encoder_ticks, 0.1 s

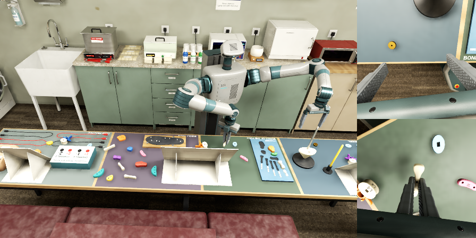R joints 117 36 -120 134 -83 66 144, 435 -162 73, -1 0 -100, 81 59 -1, 10. L joints 125 59 -122 105 106 -85 26, 564 399 167, 0 0 -100, -24 -97 0, 128. Torso joints 585. Base. Camera 1438 -879 1178, -74 28 -61, 34 94 2
3376,2460,677,3568,1102,2797,3685,10,3472,2716,662,3237,3259,1085,2347,128,585,0,0,2048

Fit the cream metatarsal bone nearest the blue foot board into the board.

3366,2386,710,3466,1150,2802,3601,0,3471,2717,661,3238,3258,1086,2347,128,586,0,0,2048
